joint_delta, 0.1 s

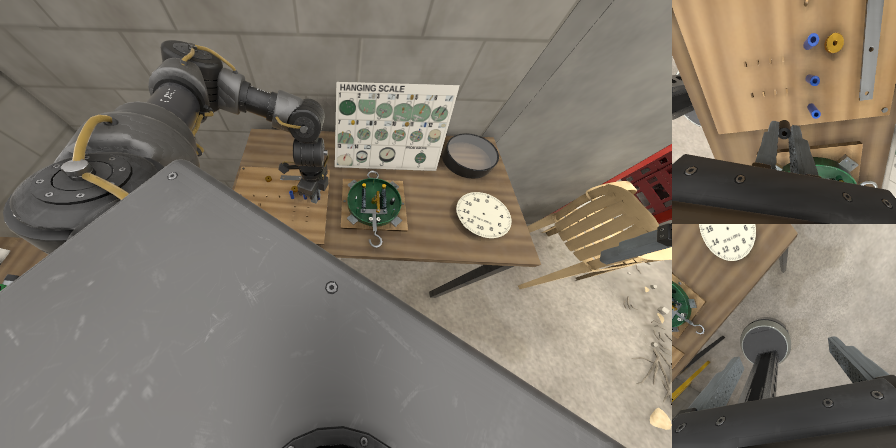R joints -32 146 36 127 -53 28 170, 422 -301 408, 0 0 -100, 0 -100 0, 110. L joints 75 50 -104 112 -69 -19 71, 416 333 86, 0 0 -100, 98 19 0, 15. Torso joints 897. Base. Head 34 63. Camera 102 36 724, 37 26 -89, 56 -83 0

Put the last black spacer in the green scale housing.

R500500500499500500499500 L509417516420483528510485 B500500500 E500500
